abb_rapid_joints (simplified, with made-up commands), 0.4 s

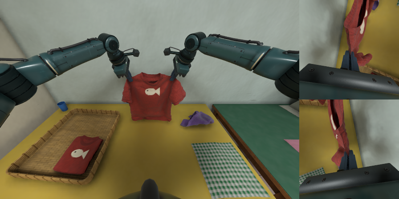R joints 107 27 -96 68 98 -70 -51, 646 -124 386, 42 24 -88, 90 -1 43, 3. L joints 102 26 -86 68 90 -74 -50, 644 106 382, 41 -25 -88, -90 1 -43, 3. Torso joints 446. Base. Head 0 35. Camera 118 0 611, 82 0 -57, 0 -100 0
T_ROB_R: MoveAbsJ [107.2,27.3,-95.5,68.1,97.7,-69.7,-51.0], v10, fine, tool0;
T_ROB_R: g_MoveTo 2.5;
T_ROB_L: MoveAbsJ [101.6,25.5,-86.3,68.0,90.3,-73.9,-50.1], v10, fine, tool0;
T_ROB_L: g_MoveTo 2.5;
Set_torso [445.7];
Set_base [0.0,0.0,0.0];
Set_head [0.0,35.0];

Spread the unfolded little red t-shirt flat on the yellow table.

T_ROB_R: MoveAbsJ [106.0,33.5,-97.1,82.1,93.6,-66.4,-42.7], v150, fine, tool0;
T_ROB_R: g_MoveTo 0.0;
T_ROB_L: MoveAbsJ [100.2,31.9,-88.8,82.1,88.3,-70.8,-42.5], v150, fine, tool0;
T_ROB_L: g_MoveTo 0.0;
Set_base [-0.1,0.0,0.0];
Set_head [0.0,35.1];
